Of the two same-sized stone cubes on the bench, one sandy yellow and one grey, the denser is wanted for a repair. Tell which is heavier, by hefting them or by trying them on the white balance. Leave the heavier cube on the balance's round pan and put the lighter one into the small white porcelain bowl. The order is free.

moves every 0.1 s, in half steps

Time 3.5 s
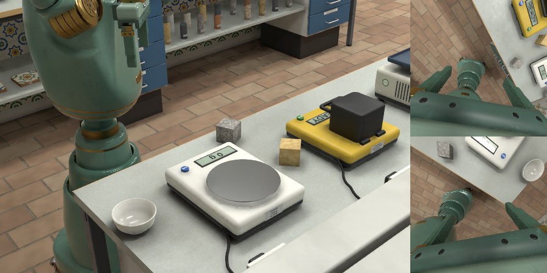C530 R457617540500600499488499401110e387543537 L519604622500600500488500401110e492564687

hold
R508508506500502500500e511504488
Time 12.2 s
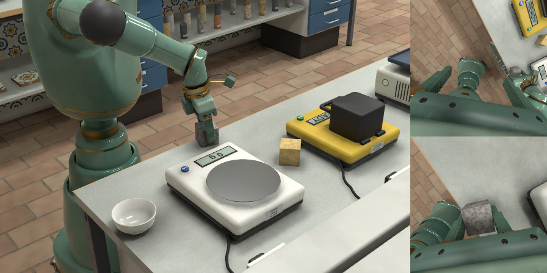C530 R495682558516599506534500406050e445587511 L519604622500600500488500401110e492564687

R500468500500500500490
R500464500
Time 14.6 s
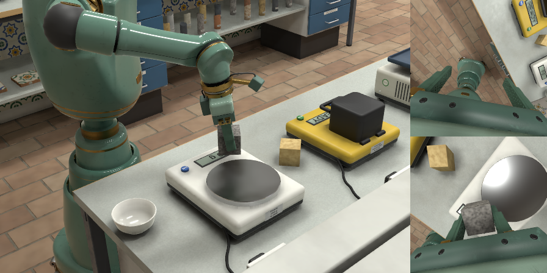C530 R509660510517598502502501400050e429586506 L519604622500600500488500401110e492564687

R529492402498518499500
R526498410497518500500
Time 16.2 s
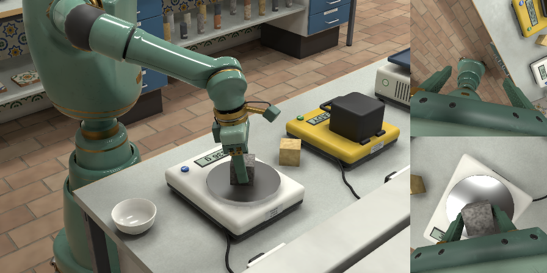C530 R515664490517598498489500401060e438588508 L519604622500600500488500401110e492564687

R500450503500502500500
R510434517501504498503
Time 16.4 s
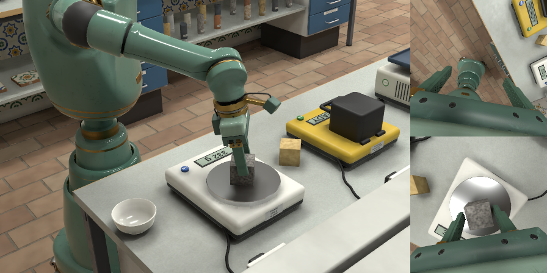C530 R515659490518598498488500401061e437587508 L519604622500600500488500401110e492564687

R522432541502504501507
R540460568
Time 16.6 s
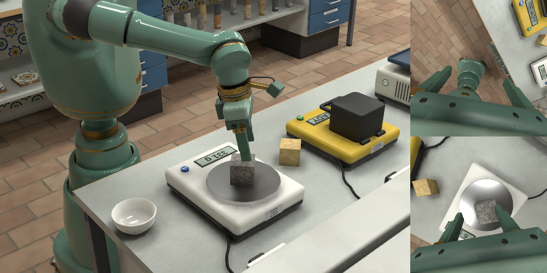C530 R518652495518598498487500401067e438583509 L519604622500600500488500401110e492564687

R553490587500504500504e547478527
R559510597500504500500e557488531
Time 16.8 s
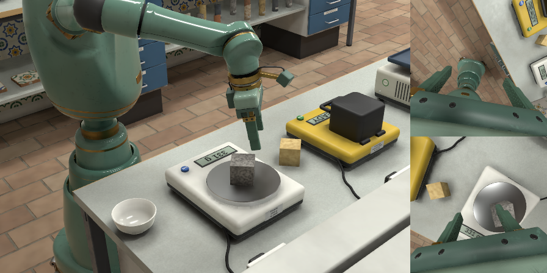C530 R524652505517598497485500401071e443581512 L519604622500600500488500401110e492564687

R557512598500504500505
R557514598
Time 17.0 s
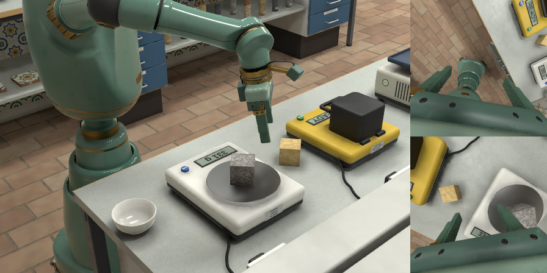C530 R530654515517598497484500401076e449579516 L519604622500600500488500401110e492564687

R559520597501502498505
R556532587501504498500
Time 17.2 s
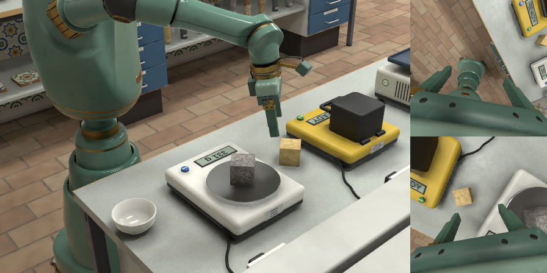C530 R536656525517598497483500401081e457578521 L519604622500600500488500401110e492564687

R547544571500504500503
R532548545
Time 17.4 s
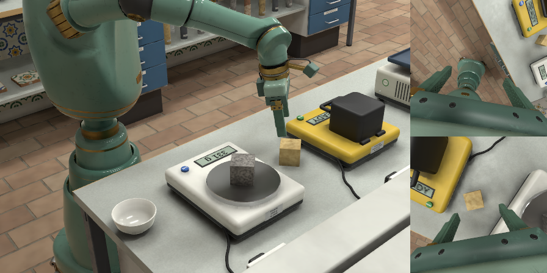C530 R541661532517599497482500402084e463580526 L519604622500600500488500401110e492564687

R516542522501502498500
R504524505
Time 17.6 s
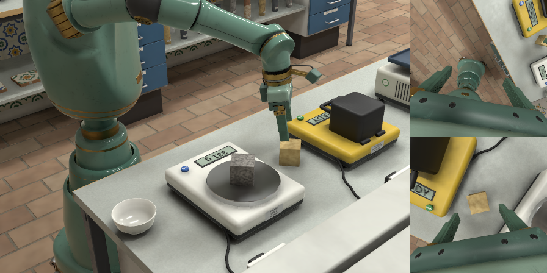C530 R542666533517599497481500402084e466582528 L519604622500600500488500401110e492564687

hold
hold
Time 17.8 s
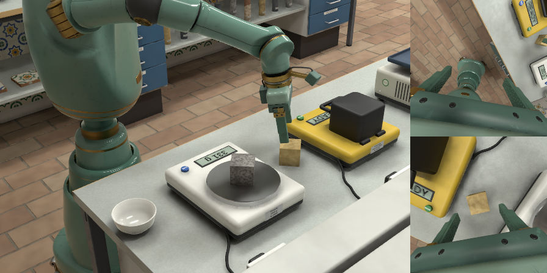C530 R542666533517598497481500402084e467583528 L519604622500600500488500401110e492564687

R500498500
R501502498
R507518497500498500500
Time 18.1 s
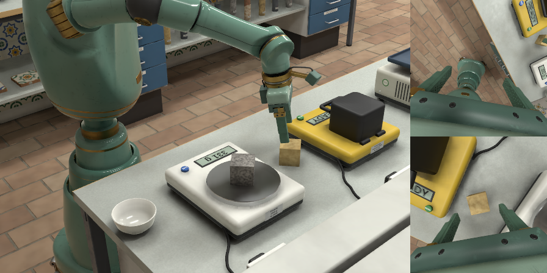C530 R543666533517598497481500402084e467583528 L519604622500600500488500401110e492564687

R513538499500496500500
R516552499499496502500
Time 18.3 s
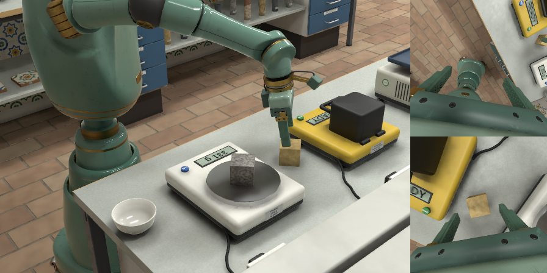C530 R544670533517598497483500402084e468586529 L519604622500600500488500401110e492564687

R514554498
R510546500500498500500e522526518
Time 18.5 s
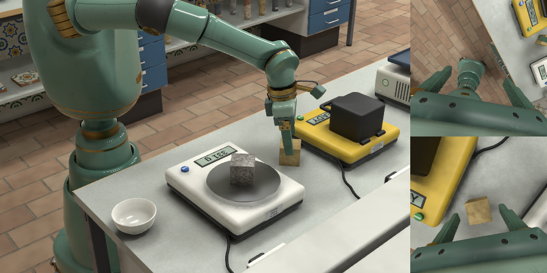C530 R546676533516599497483500401084e471590531 L519604622500600500488500401110e492564687

R503534500e514508518
R500518500500500497500
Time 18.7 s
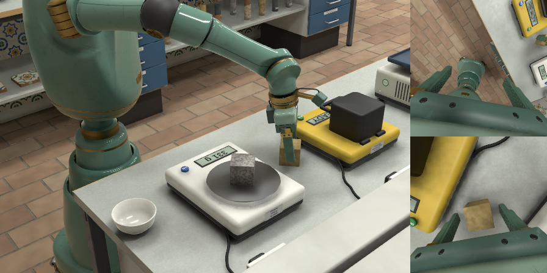C530 R546680533516599498484500401084e473591533 L519604622500600500488500401110e492564687

hold
hold
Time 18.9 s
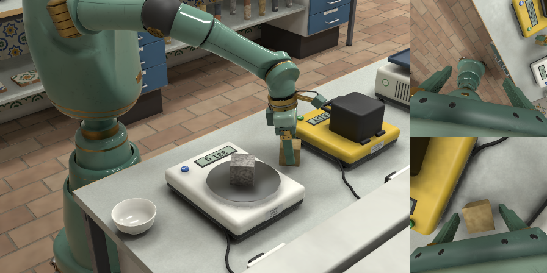C530 R546680533517598497484500401084e473591533 L519604622500600500488500401110e492564687

R498498499500500500460
R498498499500500500460
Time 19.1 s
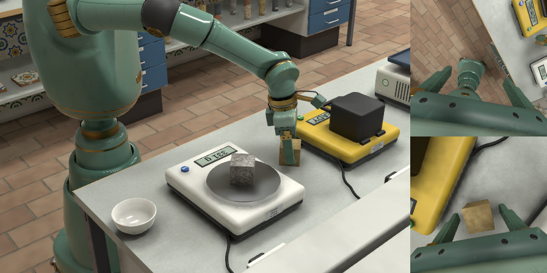C530 R546680532517598497484500401084e473591533 L519604622500600500488500401110e492564687

R500498500500500500460
R499498502500500500460
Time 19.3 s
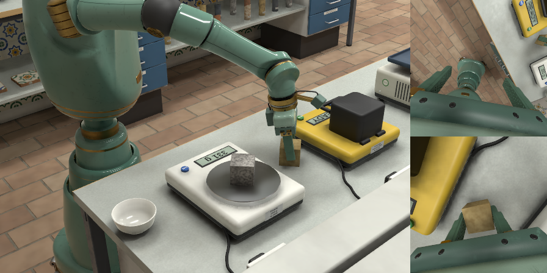C530 R546680532517598497484500401049e473591533 L519604622500600500488500401110e492564687

R499496502500500500490
R502484501500500500490
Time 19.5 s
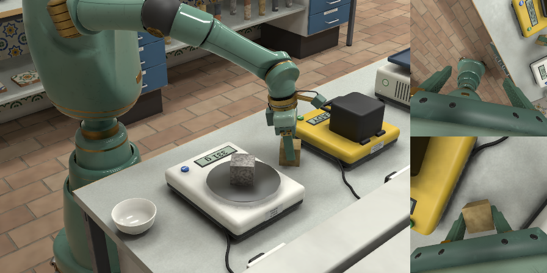C530 R546680532517598497484500401049e473591533 L519604622500600500488500401110e492564687

R502470501500500500490e495492494
R500462500e488488489
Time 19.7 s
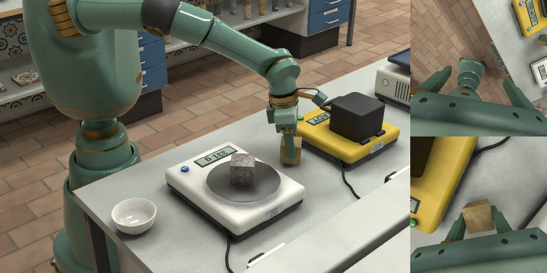C530 R547678533517598497484500401049e473590533 L519604622500600500488500401110e492564687

R498466499
R499478502
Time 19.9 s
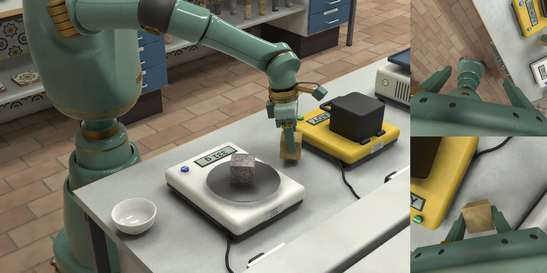C530 R547674532517598497484500401049e471589531 L519604622500600500488500401110e492564687

hold
hold
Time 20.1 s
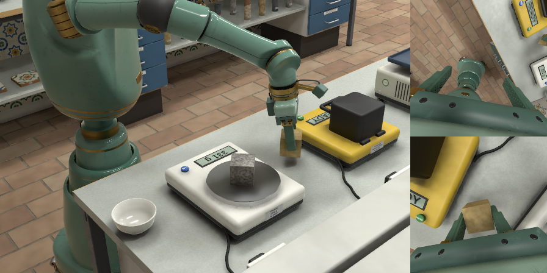C530 R547674533517598497484500401049e471588531 L519604622500600500488500401110e492564687

hold
hold
hold
hold
R499496502
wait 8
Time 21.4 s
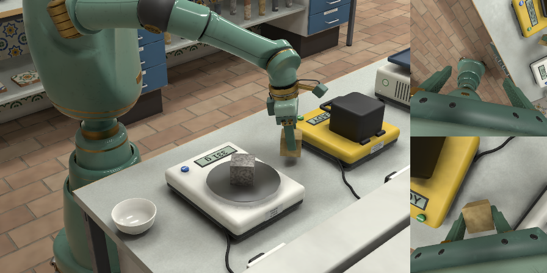C530 R547674533517598497484500401049e471588532 L519604622500600500488500401110e492564687

R480480490500502500500
R460464481500504500500
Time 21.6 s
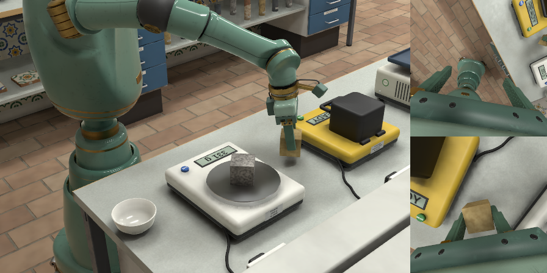C530 R545673532517598497483500401049e470587531 L519604622500600500488500401110e492564687

R438446470500508500500
R424440462502510501500
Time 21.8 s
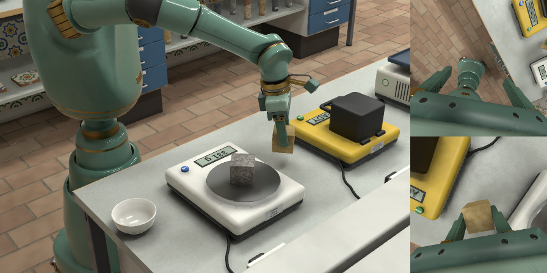C530 R540668529517598496481500402049e465582526 L519604622500600500488500401110e492564687

R414442455502512501500
R407454450500512503500
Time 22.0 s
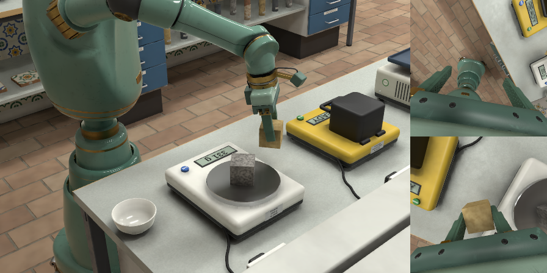C530 R531661524518598496477500403049e456577521 L519604622500600500488500401110e492564687

R404472448499512502500
R402484444499512502500
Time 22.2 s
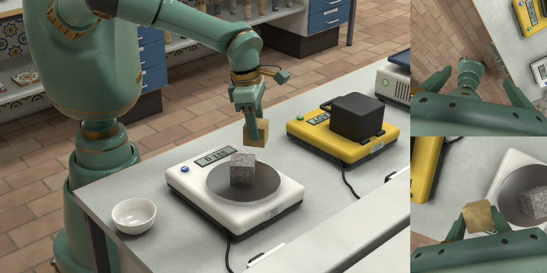C530 R524659520517598496474500404049e446574516 L519604622500600500488500401110e492564687

R402494441500512503500
R403498440502512501500
